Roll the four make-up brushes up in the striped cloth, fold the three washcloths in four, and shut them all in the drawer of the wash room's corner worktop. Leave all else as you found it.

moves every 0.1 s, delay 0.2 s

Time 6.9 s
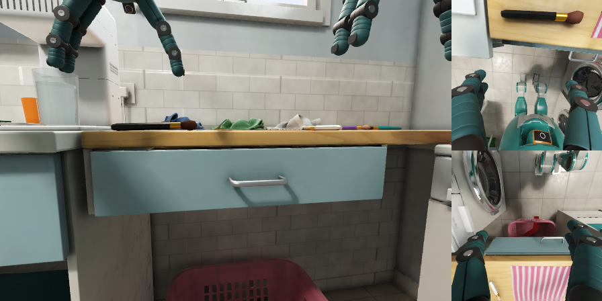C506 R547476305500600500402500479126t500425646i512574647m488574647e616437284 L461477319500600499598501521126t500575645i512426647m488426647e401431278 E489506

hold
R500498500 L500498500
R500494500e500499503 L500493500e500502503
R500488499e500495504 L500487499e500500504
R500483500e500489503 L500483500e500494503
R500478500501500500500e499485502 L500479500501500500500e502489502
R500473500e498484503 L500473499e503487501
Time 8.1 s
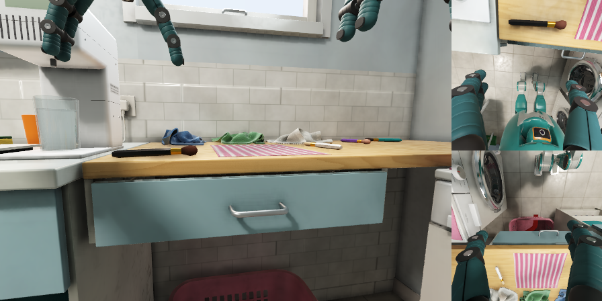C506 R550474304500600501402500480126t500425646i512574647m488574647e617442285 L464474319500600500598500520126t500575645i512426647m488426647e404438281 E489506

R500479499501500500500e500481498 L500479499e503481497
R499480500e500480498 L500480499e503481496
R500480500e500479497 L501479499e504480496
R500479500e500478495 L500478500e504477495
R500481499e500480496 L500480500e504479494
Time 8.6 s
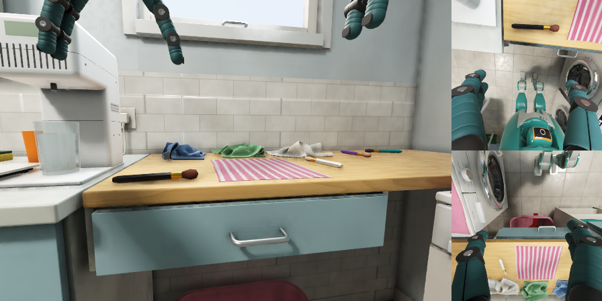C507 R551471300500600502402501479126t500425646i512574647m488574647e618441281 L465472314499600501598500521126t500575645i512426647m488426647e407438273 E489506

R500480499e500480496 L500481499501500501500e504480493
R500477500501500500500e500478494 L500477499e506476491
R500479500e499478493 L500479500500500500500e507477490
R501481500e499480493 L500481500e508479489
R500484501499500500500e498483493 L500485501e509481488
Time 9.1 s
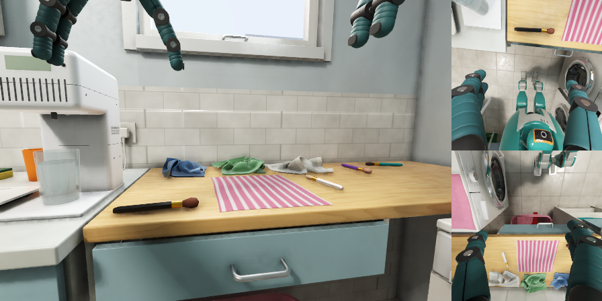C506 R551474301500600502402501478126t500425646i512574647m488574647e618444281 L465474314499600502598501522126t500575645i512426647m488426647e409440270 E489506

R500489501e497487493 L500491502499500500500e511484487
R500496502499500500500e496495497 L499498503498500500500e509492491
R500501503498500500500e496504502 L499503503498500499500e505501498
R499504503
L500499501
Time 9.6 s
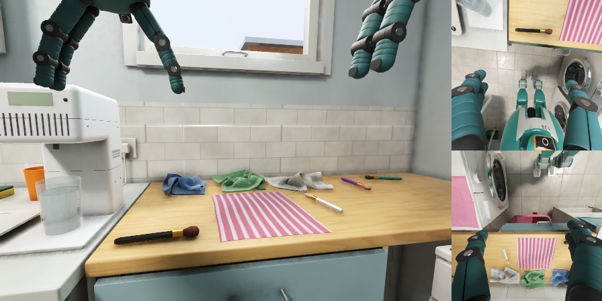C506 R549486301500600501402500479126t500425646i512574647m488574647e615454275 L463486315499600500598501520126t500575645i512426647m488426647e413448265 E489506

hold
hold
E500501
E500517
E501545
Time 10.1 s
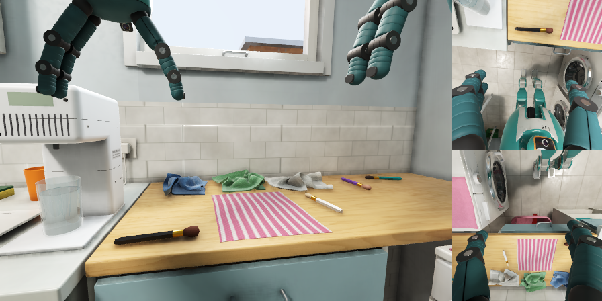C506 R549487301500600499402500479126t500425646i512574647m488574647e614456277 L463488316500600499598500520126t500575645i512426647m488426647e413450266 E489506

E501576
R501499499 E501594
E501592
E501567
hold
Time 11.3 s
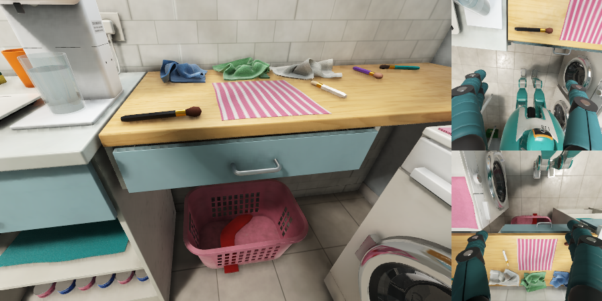C535 R551475301500600500402500480126t500425646i512574647m488574647e616444276 L465476316500600499598500520126t500575645i512426647m488426647e414438266 E489535

L500501501500498500500t500488500i500512500m500512500e501496499
L501504503500495500500t500489500i500511500m500511500e501493498
L501507505500492500500t500492500i500511500m500511500e502496499
L500511508500488500500t500493500i500511500m500511500
L501513509501485500500t500494500i500511500m500511500
L501516510500484500500t500494500i500511500m500511500
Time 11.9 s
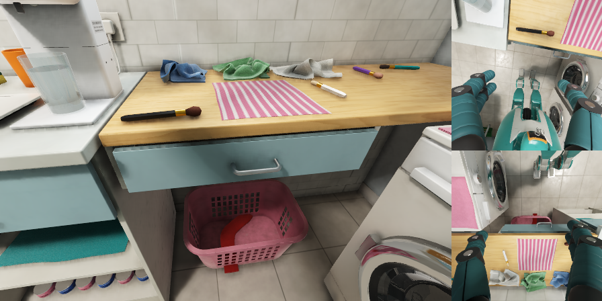C535 R551475301500600500402500480126t500425646i512574647m488574647e616444276 L465478318500600499596501529101t500560646i512442647m488442647e415437266 E489535

L501515510500483500500t500494500i500511500m500511500
L501515510501483500500t500493500i500511500m500511500
L501516510501484500500t500492500i500511500m500511500
L501516511500484500500t500491500i500512500m500512500
L501515511500483500500t500491500i500505500m500505500
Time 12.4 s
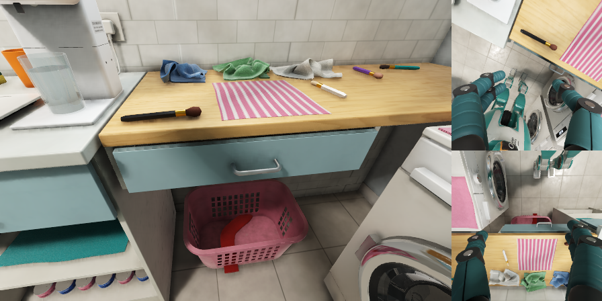C535 R551475301500600500402500480126t500425646i512574647m488574647e616444276 L466487323500600500582500557075t500551646i512459647m488459647e417440268 E489535

L501515510500483500500t500491500i500505500m500505500
L501516510500483500500t500490500i500503500m500503500
L501515511500483500500t500498499i500504499m500504499
L501515511501484500500t500488497i500512497m500512497
L501516510501484500500t500497499i500502499m500502499
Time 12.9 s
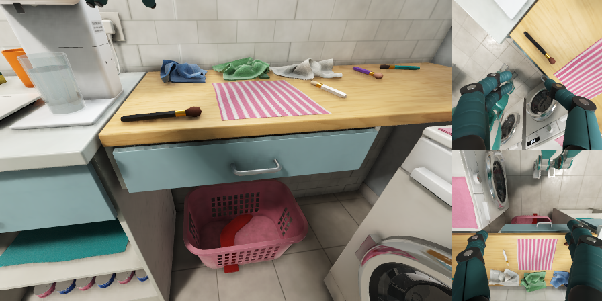C535 R551475301500600500402500480126t500425646i512574647m488574647e616444276 L466496329500600499559501580052t500537646i512468647m488468647e421444271 E489535

L501516510500483500500t500487498i500508499m500508499
L501515510500483500500t500500501i500495501m500495501
L501515510501484500500i500495501m500495501
L501516510500484500500
L501515511500483500500
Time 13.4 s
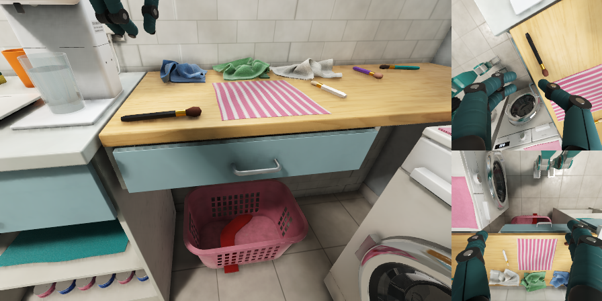C535 R551475301500600500402500480126t500425646i512574647m488574647e616444276 L467504335500600500531500595037t500528645i512474646m488474646e425449273 E489535

L502516511500483500500
L501516510501484500500
L500518509501485500500
L501520509500487500500
L501522508500490500500
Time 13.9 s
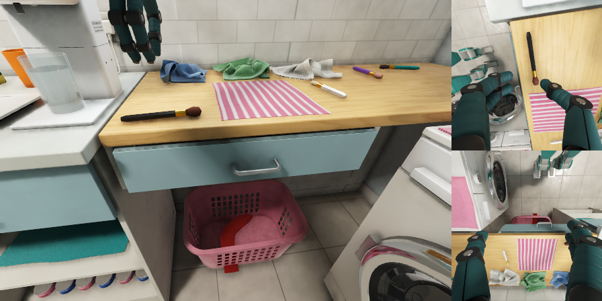C535 R551475301500600500402500480126t500425646i512574647m488574647e616444276 L467513341500600500500500600044t500531645i512470646m488470646e430454275 E489535

R500500500 L501524507500492500500
L501523506500494500500
L501521504500495500500
L501514503501497500500
L500508502
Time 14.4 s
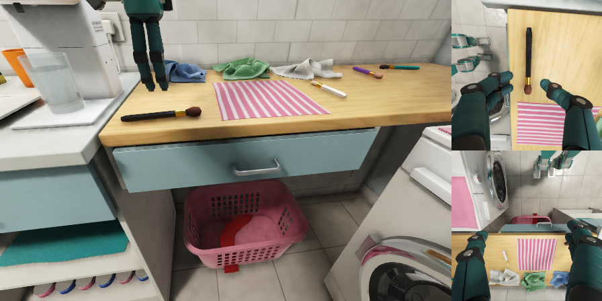C535 R551475301500600500402500480126t500425646i512574647m488574647e616444276 L468526344500600499483501599044t500531645i512470646m488470646e436461277 E489535

hold
L500501500500499500500
L500500500
L500500500500500500500
hold
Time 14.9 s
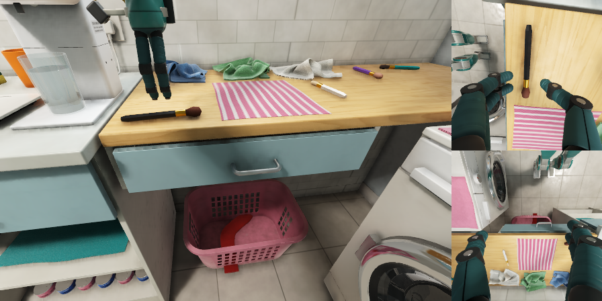C535 R551475301500600500402500480126t500425646i512574647m488574647e616444276 L468529345500600500481500598044t500531645i512470646m488470646e437464277 E489535

L500500500t500495500i500504500m500504500
L500502500
L499506500i500505500m500505500
L499510500t500499500i500501500m500501500
L499513500t500492498i500506499m500506499
L498517500t500499500i500500501m500500501
L498518500t500491498i500507499m500507499
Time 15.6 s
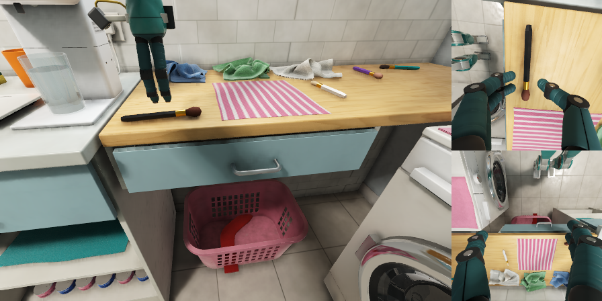C535 R551475301500600500402500480126t500425646i512574647m488574647e616444276 L468531345500600500481500598035t500526645i512474646m488474646e437465277 E489535

L499516501t500503501i500500501m500500501
L499512501t500503501
L499508500
L500505500i500499500m500499500
hold
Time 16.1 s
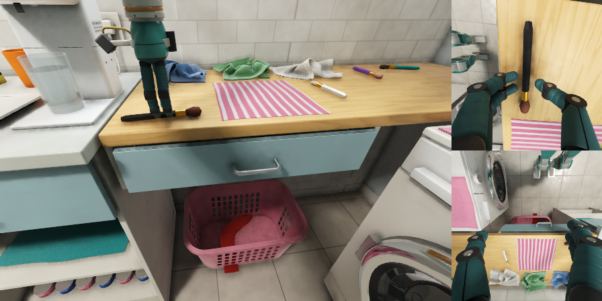C535 R551475301500600500402500480126t500425646i512574647m488574647e616444276 L467540345500600500481500598029t500523645i512477647m488477647e438470277 E489535

hold
L500500500
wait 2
Lt500495500i500505500m500505500
hold
Lt500495500i500505500m500505500
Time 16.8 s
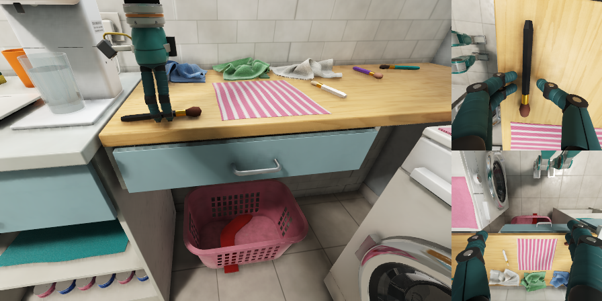C535 R551475301500600500402500480126t500425646i512574647m488574647e616444276 L467541345500600500481500598031t500525645i512477647m488477647e438471277 E489535

Lt500495500i500505500m500505500
Lt500495500i500505500m500505500
Lt500495500i500505500m500505500
Lt500495500i500506500m500506500
Lt500495500i500506500m500506500
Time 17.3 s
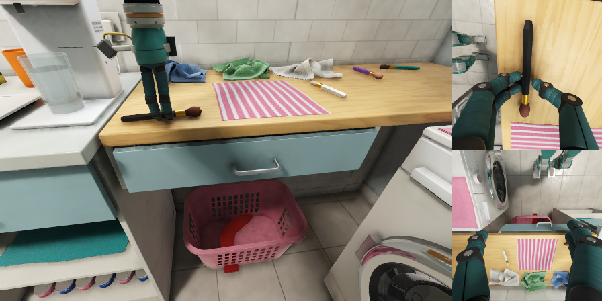C535 R551475301500600500402500480126t500425646i512574647m488574647e616444276 L467541345500600500481500598015t500516645i512484647m488484647e438471277 E489535

Lt500499499i500501499m500501499
Lt500495498i500504498m500504498
Lt500491496i500507497m500507497
Lt500489496i500508497m500508497
hold
Lt500489496i500509497m500509497
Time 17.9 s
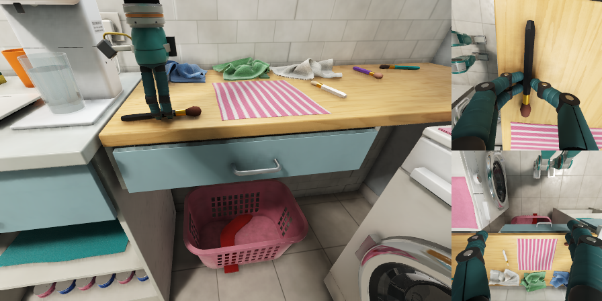C535 R551475301500600500402500480126t500425646i512574647m488574647e616444276 L467541345500600500481500598010t500514645i512487647m488487647e438471277 E489535

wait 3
L500498500
L500495499
L501492499
L501489498
L501486496501500500500
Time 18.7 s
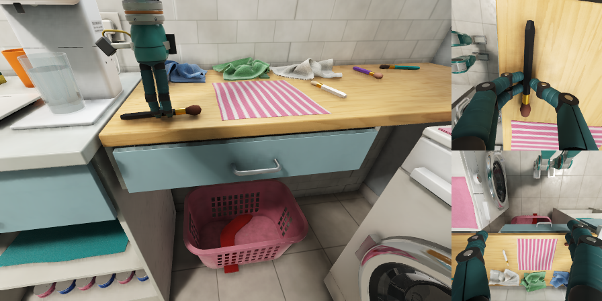C535 R551475301500600500402500480126t500425646i512574647m488574647e616444276 L467540345500600500481500598009t500513645i512488647m488487647e438470277 E489535

L502482490504501501500
L504479483506501501500
L506476476508501501500
L507475472509502502500
L508477473508502502500
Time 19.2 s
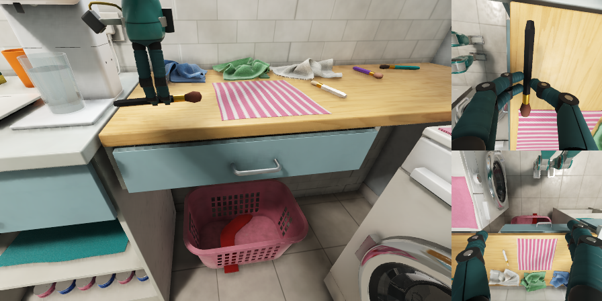C535 R551475301500600500402500480126t500425646i512574647m488574647e616444276 L468530340498600507482492598009t500513645i512488647m488487647e428463276 E489535

L507482477506501501500
L504488485504501500500e491485494
L502494492502501500500e496490497
hold
hold
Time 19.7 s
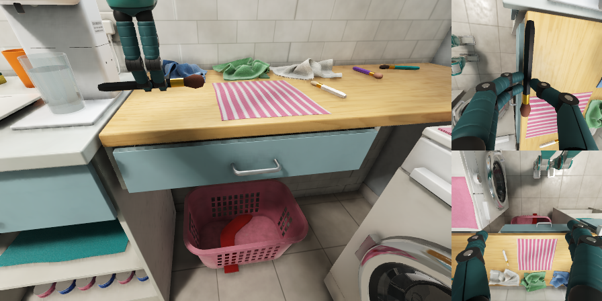C535 R551475301500600500402500480126t500425646i512574647m488574647e616444276 L471520329496598521485479597009t500513645i512488647m488487647e416451271 E489535

hold
L500499500
hold
B502498500
B506493500
B510488500
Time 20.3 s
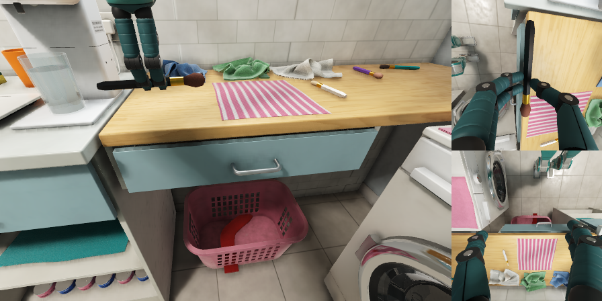C535 R551475301500600500402500480126t500425646i512574647m488574647e616444276 L472520328496598520485479597009t500513645i512488647m488487647e416450271 E489535

B513483500
B517479500
B520475501
B523472501
B525469500
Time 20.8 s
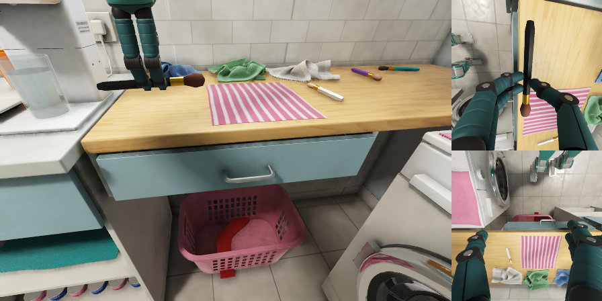C535 R552475300500600500402500480126t500425646i512574647m488574647e618444276 L472520327496598520485479597009t500513645i512488647m488487647e418450271 E489535

B527467500
B529465500
B530464501
B530463501
B529464500
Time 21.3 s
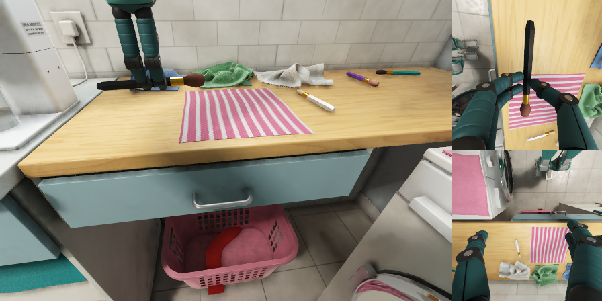C536 R552475303500600500402500480126t500425646i512574647m488574647e619444279 L473520330496598520485479597009t500513645i512488647m488487647e419450274 E489535

B528465500
B528466501
B526468501
B524470500
B521474500
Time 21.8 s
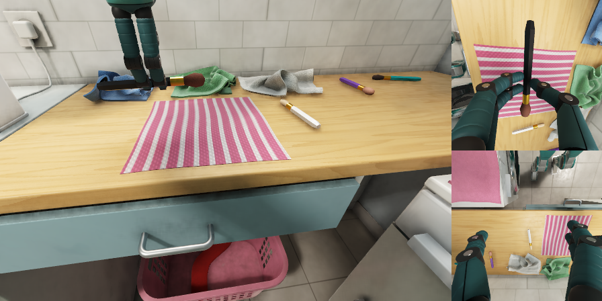C535 R548474299500600500402500479126t500425646i512574647m488574647e613443274 L469519325496598520485479597009t500513645i512488647m488487647e413449268 E489535

B518478500
B515482500
B512486500
B508490500
B504495500
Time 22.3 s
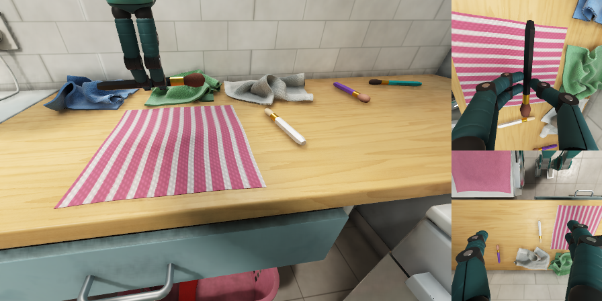C535 R551471302500600500402500479126t500425646i512574647m488574647e616440277 L471517328496598520484479597009t500513645i512488647m488487647e416447270 E489535

hold
hold
hold
hold
hold
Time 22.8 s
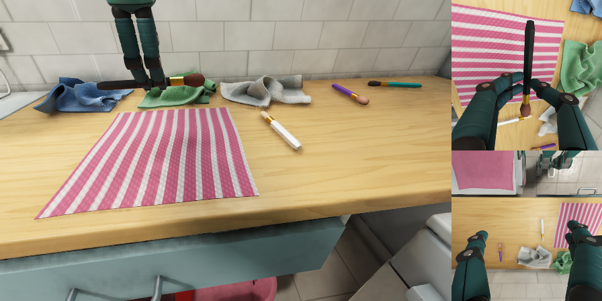C535 R553473300500600500402500479126t500425646i512574647m488574647e618442275 L473519326496598520484479597009t500513645i512488647m488487647e418449268 E489535

hold
hold
R499501501t500505500i500495500m500495500 L500501500
R498503502t500512500i500488500m500488500e500497499 L501502501
R496508505t500511500i500489500m500489500e499495499 L501505502499500500500
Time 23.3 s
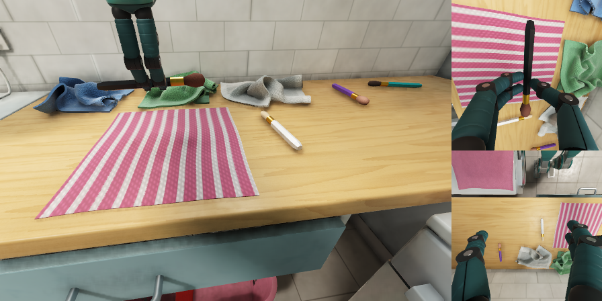C535 R553473300500600500402500479126t500425646i512574647m488574647e618442275 L473519326496598520484479597009t500513645i512488647m488487647e418449268 E489535

R494511507500499500500t500510499i500490499m500490499 L501508503
R491515510t500507499i500490499m500490499 L502512504498501500500
R489519512500499500500t500506500i500489500m500489500 L502514506
R488520513t500506500i500488500m500488500 L503515506498500500500
R489520514501499500500t500506500i500487500m500487500 L503514506
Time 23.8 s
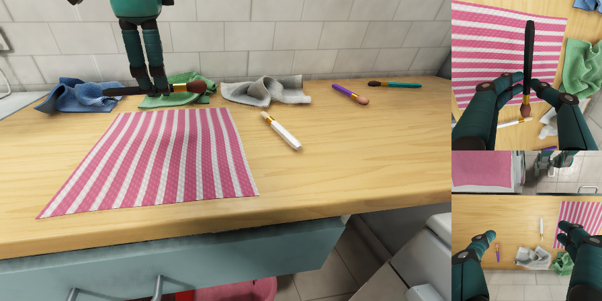C535 R550478303500600500402500478100t500440645i512557647m488557647e616442276 L474522327496598519485481597009t500513645i512488647m488487647e420451269 E489535

R489520514t500507500i500488500m500488500 L502514506499501500500
R489520513500499500500t500508500i500488500m500488500 L502514505498501499500
R488520513t500509500i500488500m500488500 L503514505
R488520513500499500500t500509500i500488500m500488500 L503513504499500500500
R489520513t500509500i500494500m500494500 L501510503
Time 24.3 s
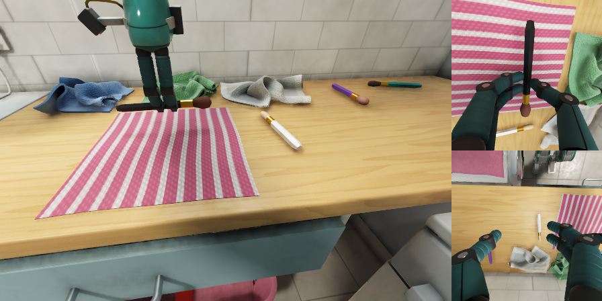C535 R544488309500600500403500477076t500449646i512541647m488541647e611448282 L475529330497599516485484598009t500513645i512488647m488487647e424457271 E489535

R489520513501499500500t500510500i500495500m500495500 L501508502
R489520513501498500500t500512500i500496500m500496500 L501507501
R488520513t500512500 L500507501
R488520513t500506499i500494499m500494499e489507508 L500506501
R489520513500499500500t500503500i500499500m500499500 L500506500
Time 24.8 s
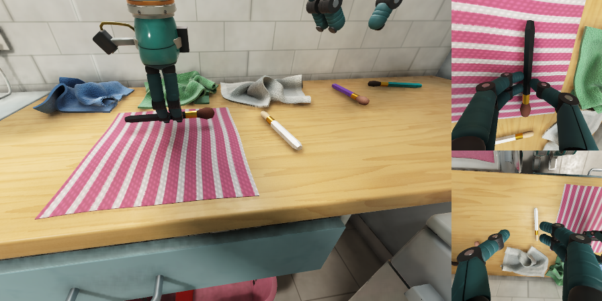C535 R537500317501600500403501474046t500465646i512528647m488528647e605454288 L476536332497599514485485598009t500513645i512488647m488487647e426461272 E489535

R489519513t500507498i500495499m500495499 L500505500
R489520512t500502500i500502500m500502500 L500503500
R491520510500499500500 L501503500499500500500
R493519508t500498501
R495519506
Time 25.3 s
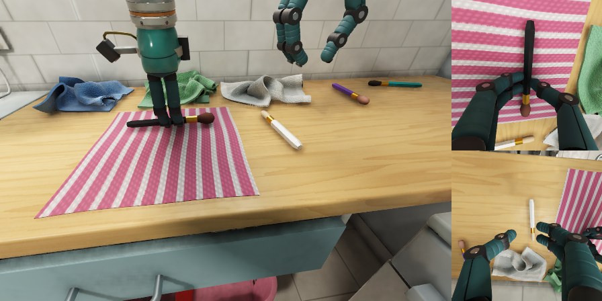C535 R531511324500600500404500473032t500475644i512523646m488523646e598459292 L476538332497599514485485598009t500513645i512488647m488487647e426462273 E489535

R496519504501500501500
R496518503
R497517503
R498515503
R498513502
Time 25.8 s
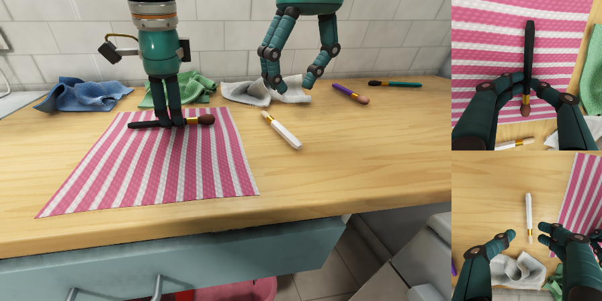C535 R527521327500600500404500472036t500473645i512526646m488526646e595464294 L476539332497599513485486598009t500513645i512488647m488487647e427462273 E489535

R498508501
R499504501
R500501500
hold
hold
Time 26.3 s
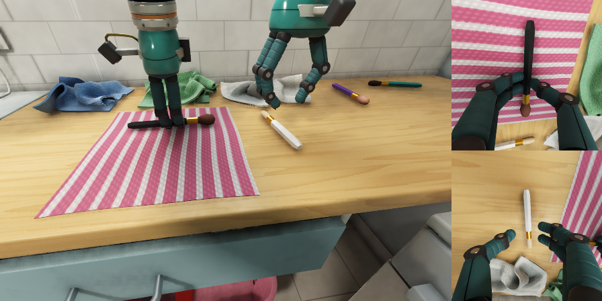C535 R526527329500600500404500472036t500473645i512526646m488526646e593468294 L476539332497599513485486598009t500513645i512488647m488487647e427462273 E489535

hold
R500501500t500503499i500499500m500499500 Lt500495498i500504498m500504498
R500502500t500511497i500493499m500493499 Lt500501500i500501500m500501500
R499506501t500504499i500498500m500498500 Lt500502500i500498500m500498500
R498510501t500511497i500491498m500491498 Lt500502500i500497500m500497500
R498514501t500495502i500501501m500501501 Lt500503500i500496500m500496500
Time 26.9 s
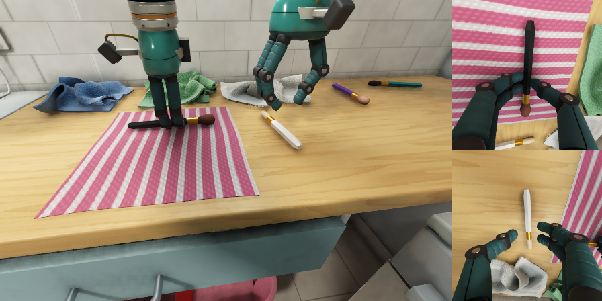C535 R526528328500600500404500472027t500479644i512523646m488523646e594468294 L476539332497599513485486598011t500515646i512487647m488487647e427462273 E489535

R498515501i500502501m500502501 Lt500507500i500492500m500492500
R499515501 Lt500508500i500492500m500492500
R499513501
R499511501
R499508501
